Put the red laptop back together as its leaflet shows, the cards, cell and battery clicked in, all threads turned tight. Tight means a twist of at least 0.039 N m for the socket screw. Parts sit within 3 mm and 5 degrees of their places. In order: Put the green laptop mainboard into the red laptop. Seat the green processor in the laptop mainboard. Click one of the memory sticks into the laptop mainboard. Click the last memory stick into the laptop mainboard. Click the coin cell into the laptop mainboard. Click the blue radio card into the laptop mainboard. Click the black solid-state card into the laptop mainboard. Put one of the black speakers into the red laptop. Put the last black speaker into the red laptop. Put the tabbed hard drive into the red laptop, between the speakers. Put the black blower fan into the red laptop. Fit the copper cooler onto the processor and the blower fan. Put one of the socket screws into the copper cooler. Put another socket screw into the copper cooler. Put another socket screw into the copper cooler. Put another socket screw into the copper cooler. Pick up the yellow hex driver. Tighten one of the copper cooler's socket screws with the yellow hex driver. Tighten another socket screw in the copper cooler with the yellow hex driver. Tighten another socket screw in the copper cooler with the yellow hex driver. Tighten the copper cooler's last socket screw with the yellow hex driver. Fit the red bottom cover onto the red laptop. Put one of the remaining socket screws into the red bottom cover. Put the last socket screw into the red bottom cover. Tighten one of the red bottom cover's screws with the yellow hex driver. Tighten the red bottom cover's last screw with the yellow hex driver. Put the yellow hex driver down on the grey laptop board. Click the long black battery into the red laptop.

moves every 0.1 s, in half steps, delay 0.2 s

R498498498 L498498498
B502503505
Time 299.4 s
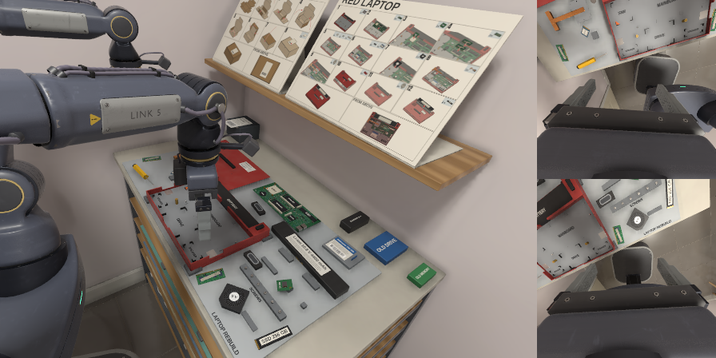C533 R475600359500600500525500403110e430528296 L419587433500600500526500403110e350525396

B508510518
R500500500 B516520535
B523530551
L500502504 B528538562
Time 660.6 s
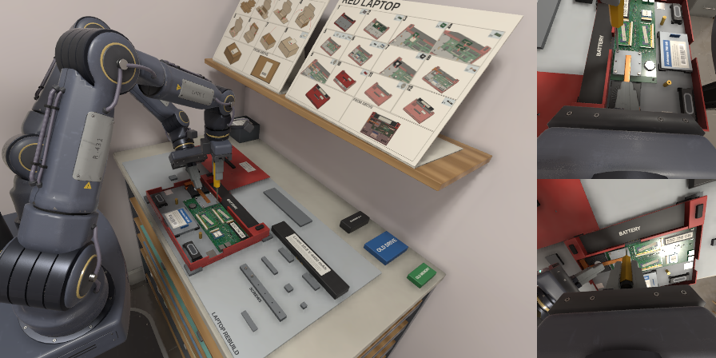C533 R473625433500600500521500402016e432534373 L456646446542570442419500442000e384544464

R500502496500622500500
R498502496500622500500
R498502496500622500500
R498502496500622500500
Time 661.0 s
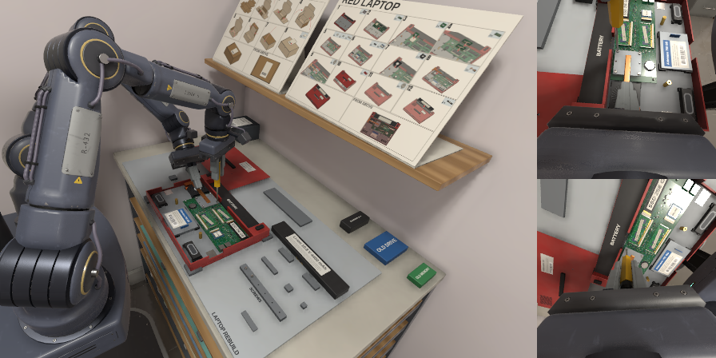C533 R473625432500600500439500420016e424537378 L456646446542570442419500442000e384544464

R498502496500620500500
R498502496500622500500e459530534
R498502498498622500500
R498502498498614500500
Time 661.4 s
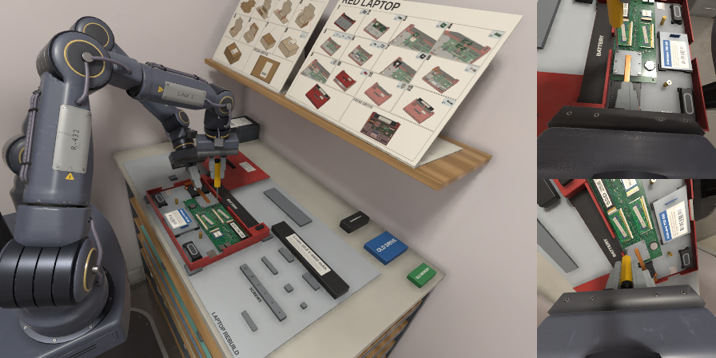C533 R472625432500600501401500484016e418540381 L456646446542570442419500442000e384544464

R498500498498574498500
R498498496500526498500
R500496496500484500500
R502492496500452500500
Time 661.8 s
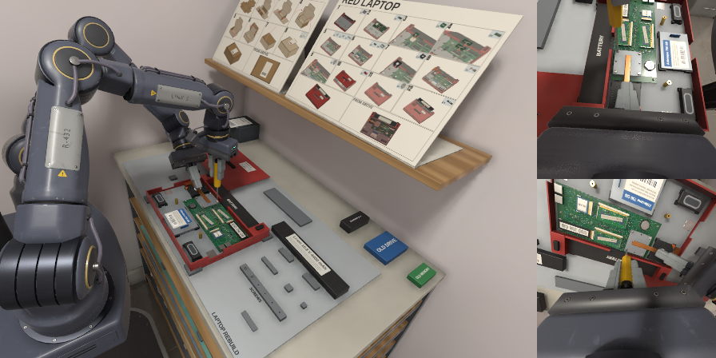C533 R472625432500600500417500555016e411545386 L456646446542570442419500442000e384544464

R502492498498418500500
R502492498500390500500
R500496498500378500500
R502498498500378500500e532480477
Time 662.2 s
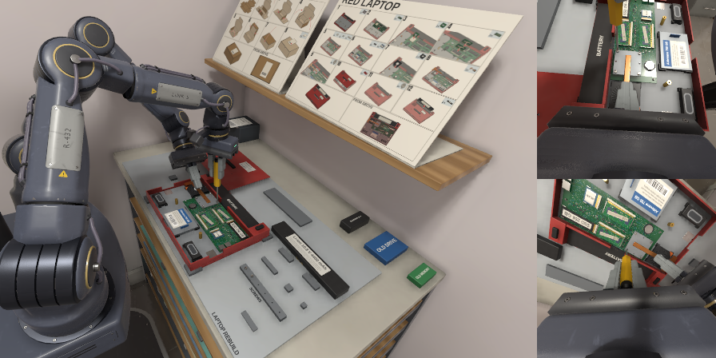C533 R472624432500600500401500515016e416541383 L456646446541570442419500442000e384544464

R500498498500376500500
R502498498500378500500
R500498500500374500500
R500498500500374500500
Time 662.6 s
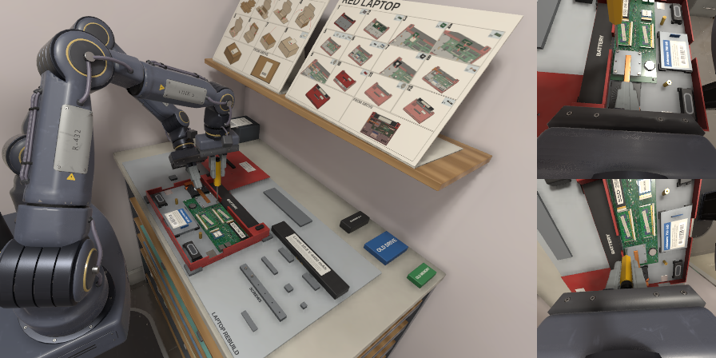C533 R473623432500600500425500434016e423536377 L456646446541570442419500442000e384544464

R500498500500378500500
R500500500500378500500e535492481
R500500500500376500500
R498498498500378500500
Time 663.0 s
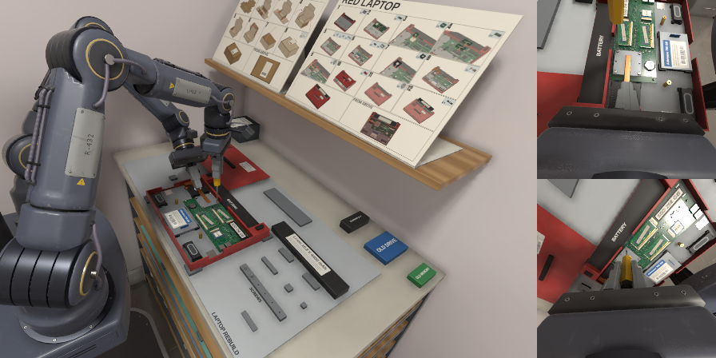C533 R473623432500600500494500400016e430534374 L456646446541570442419500442000e384544464

R498498498500374500500
R498498498500374500500
R498498500500374500500
R498498498500378500500e529502488
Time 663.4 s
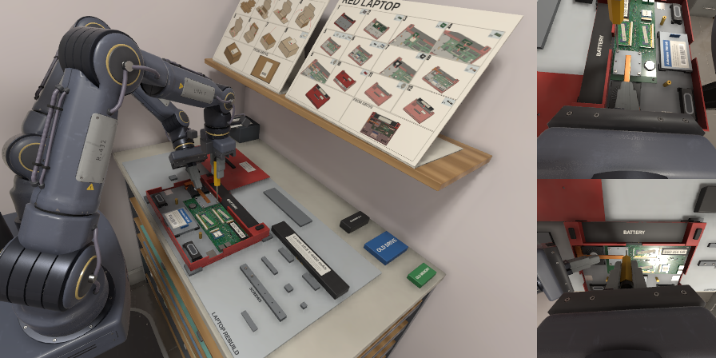C533 R473624433500600500581500442016e440533368 L456646446541570442419500442000e384544464

R498500498500376500500
R496500498500376498500
R498498498500376498500
R498498496500376500500
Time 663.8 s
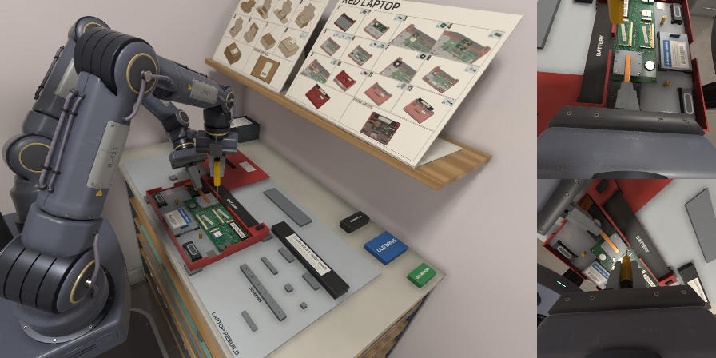C533 R472624433500600500596500526016e447533365 L456646446541570442419500442000e384544464

R498498496500376500500
R498498496500376500500
R500498496500378500500
R500500496500374500500e527510490
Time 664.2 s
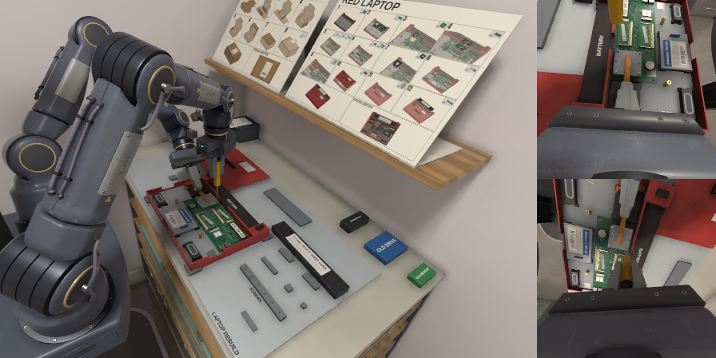C533 R472623433500600500540500592016e454535362 L456646446541570442419500442000e384544464

R500500496500376500500
R500500496500374498500
R502500496500378500500
R500500498500384500500
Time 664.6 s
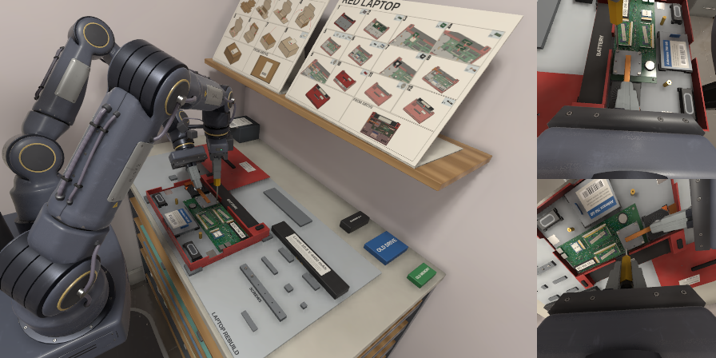C533 R472624432500600500453500588016e460537360 L456646446541570442419500442000e384544464

R500504498500426500500
R500508498500472500500
R498506498
hold
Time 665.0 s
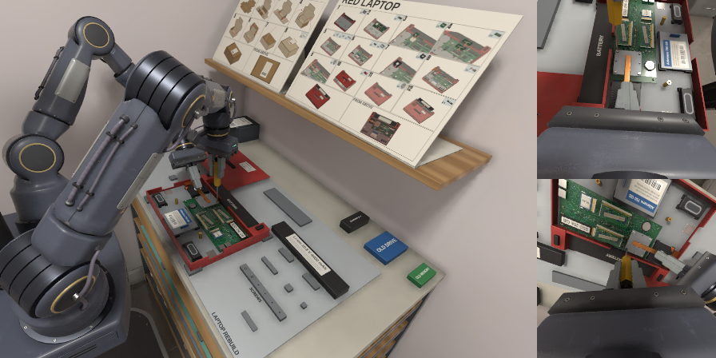C533 R472624432500600500409500541016e464539358 L456646446541570442419500442000e384544464

hold
R500502498500548500500
R498502498500596500500
R498502500500618500500
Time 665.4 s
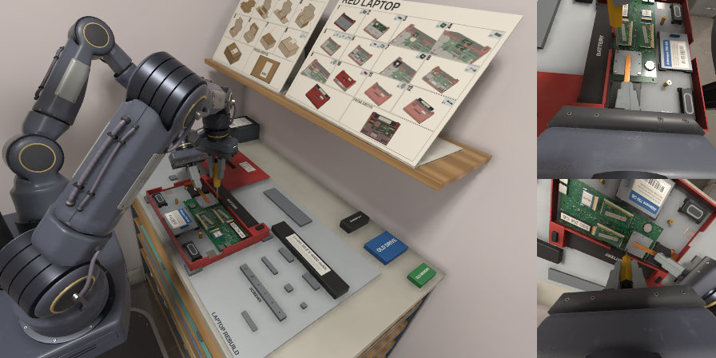C533 R472625432500600500410500543016e464539359 L456646446541570442419500442000e384544464

R498502500500620500500e465486515
R500502500500622500500
R500502500500624500500
R500502500500624500500
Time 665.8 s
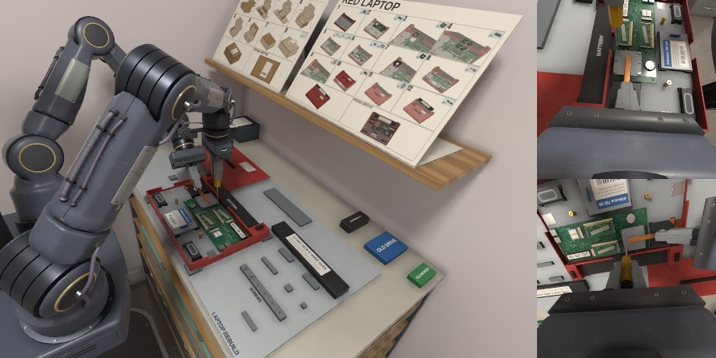C533 R472625432500600500470500595016e457536361 L456646446541570442419500442000e384544464

R500502500500620500500
R500502498500620500500
R500502498500622500500
R500502498500624500500e461494519
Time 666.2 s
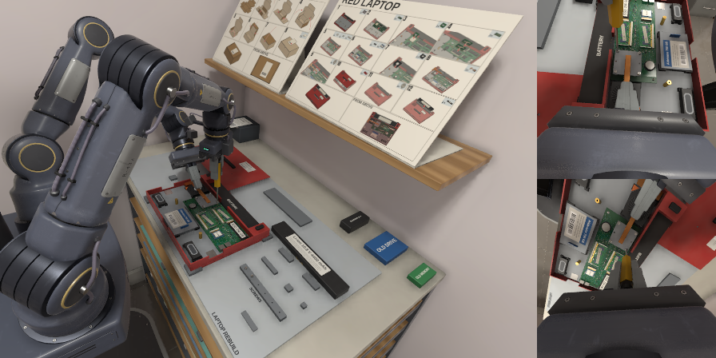C533 R472625433500600500553500585016e451535364 L456646446542570442419500442000e384544464

R500502498500622500500
R500502498500622500500
R502502498500620500500
R502502498500620500500
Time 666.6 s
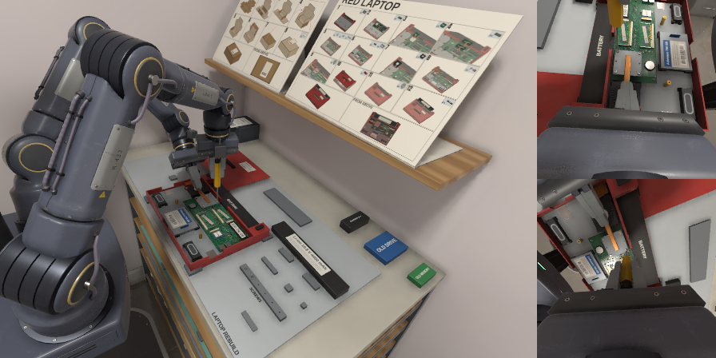C533 R472625433500600500599500514016e444533367 L456646446541570442419500442000e384544464

R502502498500622500500
R500502496500622500500e460504523
R500502496500622500500
R500502496500624500500
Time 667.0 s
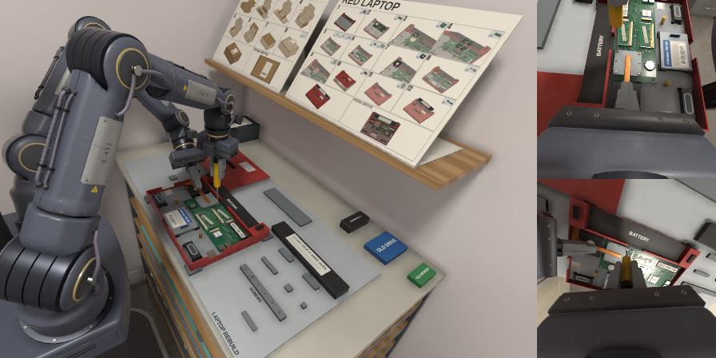C533 R473625433500600500576500435016e437533371 L456646446542570442419500442000e384544464

R500502496500622500500
R500502496500620500500
R500502496500620500500e458514528
R500502496500620500500
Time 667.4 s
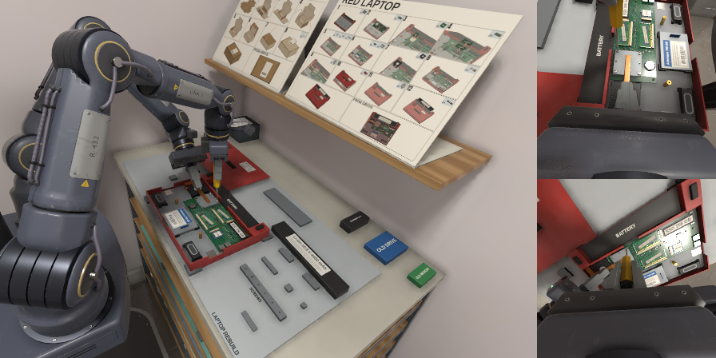C533 R473625432500600500498500400016e429535375 L456646446542570442419500442000e384544464

R498502496500622500500
R498502496500620500500
R498502496500620500500
R498502496500622500500
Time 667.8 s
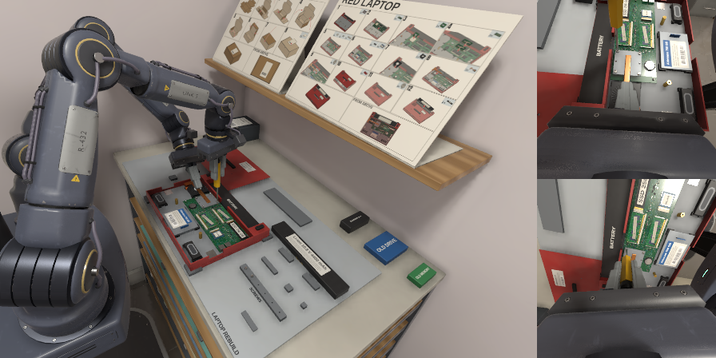C533 R473625432500600500423500436016e422538379 L456646446542570442419500442000e384544464

R498502496500622500500e458530532
R498502498498622500500
R496502498498614498500
R498500498498572498500
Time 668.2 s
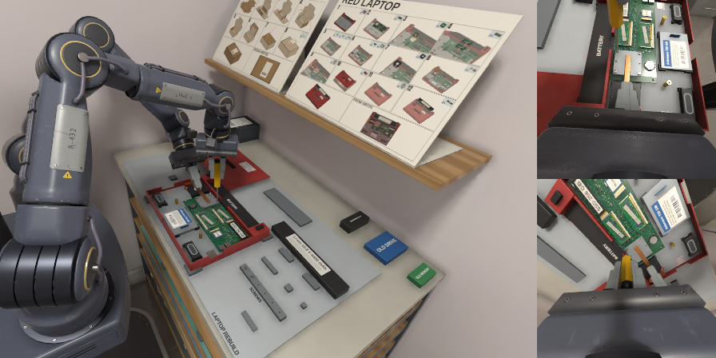C533 R472625432499600501401499517016e414543385 L456646446542570442419500442000e384544464

R498498496500526500500
R500496496500482500500
R500492496500452500500
R502492498498420500500
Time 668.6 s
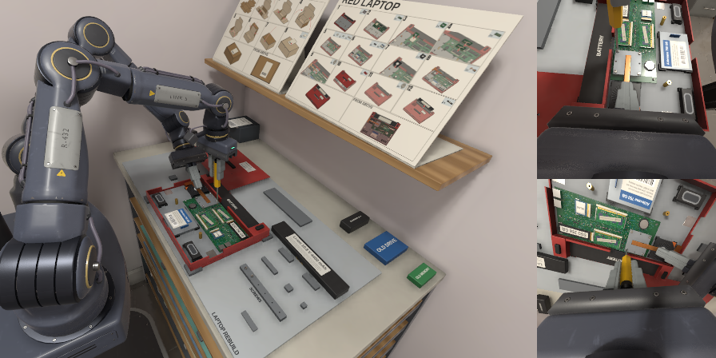C533 R472625432500600501416500554016e411545386 L456646446541570442419500442000e384544464

R502494498500396500500
R502496498500384500500
R502498498500380500500e534480477
R502498500500380500500
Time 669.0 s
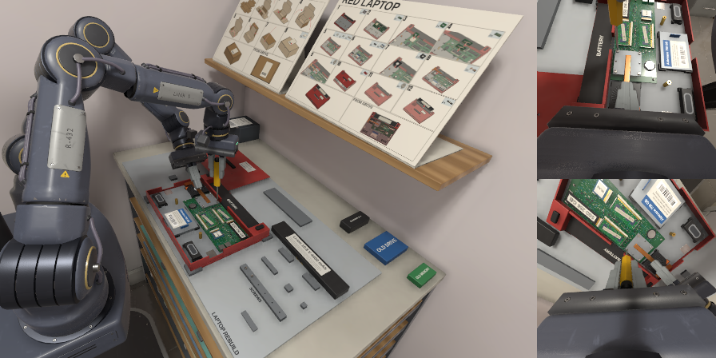C533 R472624432500600500400500495016e417540382 L456646446541570442419500442000e384544464

R500498500500378500500
R500498498500378500500
R500498498500380500500
R500498498500378500500e537490481
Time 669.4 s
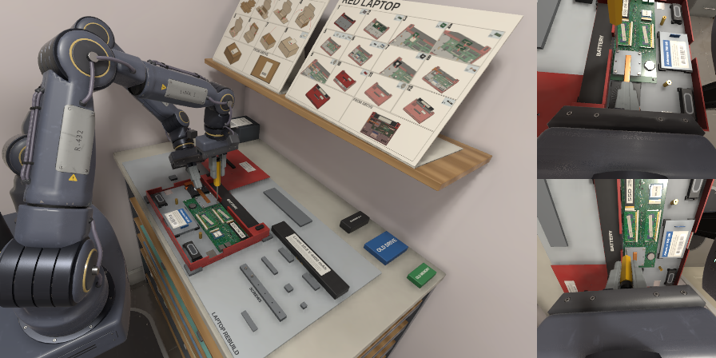C533 R473624432500600500439500421016e425536377 L456646446541570442419500442000e384544464

R500498500500378500500
R500500500500378500500
R500498500500378500500
R498498500500382500500
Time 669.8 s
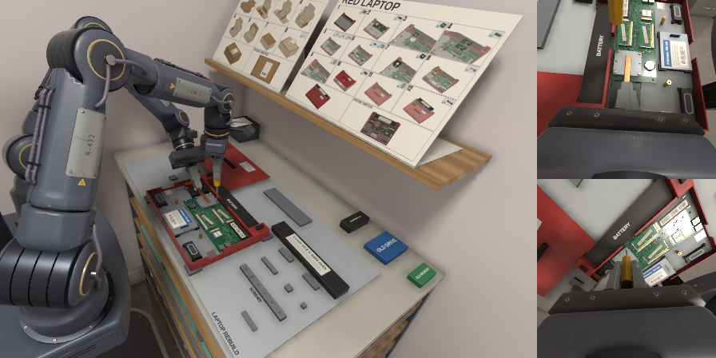C533 R473624433500600500521500402016e433534372 L456646446541570442419500442000e384544464

R498498500500378500500
R498498498500380500500e531500485
R498498498500380500500
R496500498500380498500
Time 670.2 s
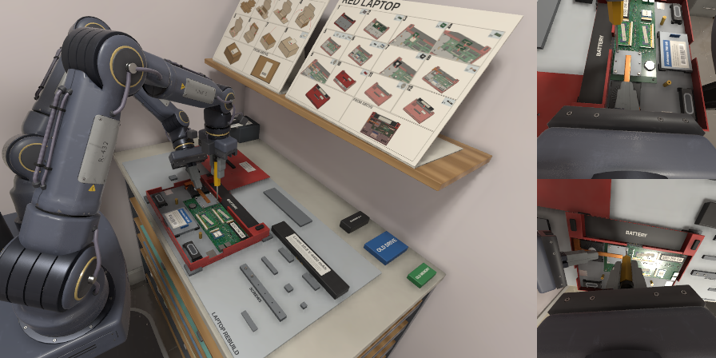C533 R473624433500600500588500453016e441533368 L456646446541570442419500442000e384544464

R498500498500378498500
R498498496500380500500
R498498496500380500500
R498498496500380500500
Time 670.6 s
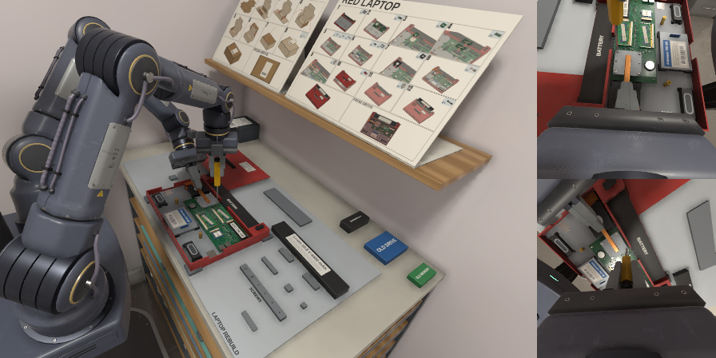C533 R472624433500600500593500537016e448534365 L456646446541570442419500442000e384544464

R498500496500378500500e527506490
R500500496500378500500
R498502496500386498500
R500504496500428498500
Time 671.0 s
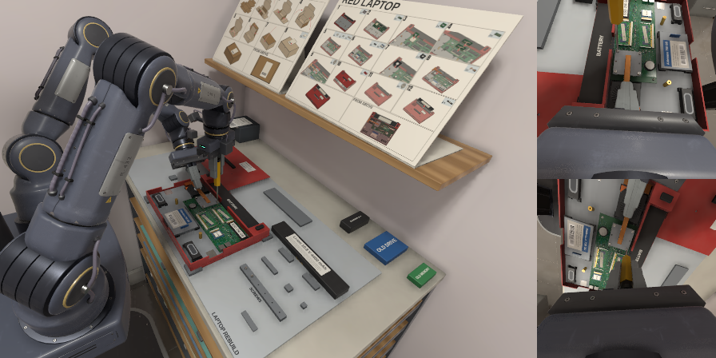C533 R472624433500600500532500595016e454535362 L456646446541570442419500442000e384544464

R500508498500472500500
hold
hold
hold
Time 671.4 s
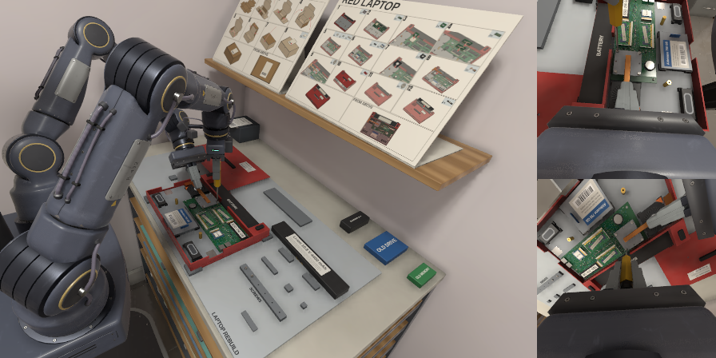C533 R472625432500600500489500599016e457536361 L456646446541570442419500442000e384544464

R500502498500550500500
R500502500500598500500
R500502500500622500500
R500502500500624500500
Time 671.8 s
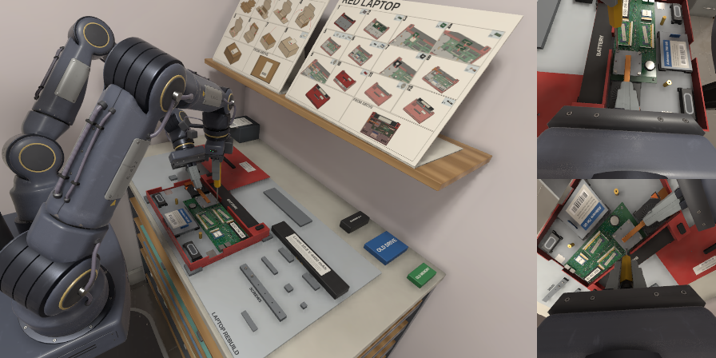C533 R472625433500600500521500598016e454535362 L456646446541570442419500442000e384544464

R500502498500624500500
R500502498500624500500e459494519
R500502498500626500500
R500502498500622500500
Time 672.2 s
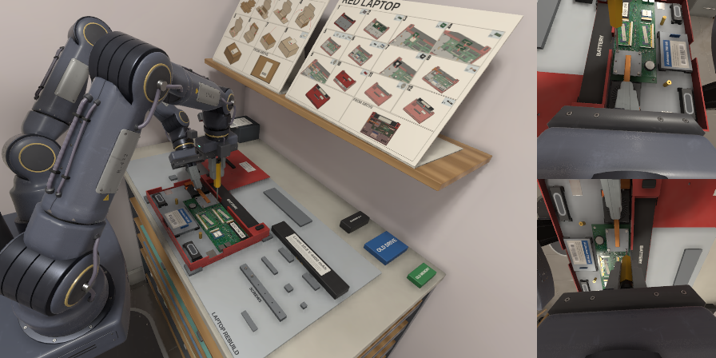C533 R472625433500600500589500546016e448534365 L456646446541570442419500442000e384544464

R502502498500624500500
R502502498500624500500
R502502498500626500500
R502502496500622500500
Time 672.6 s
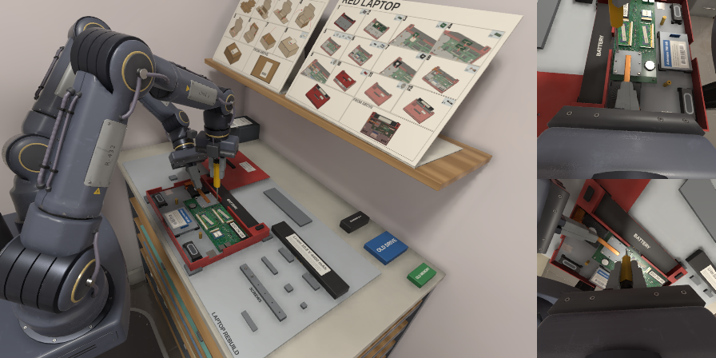C533 R473625433500600500592500461016e441533369 L456646446542570442419500442000e384544464

R502502496500622500500e458506524
R500502496500626500500
R500502496500624498500
R500502496500624500500
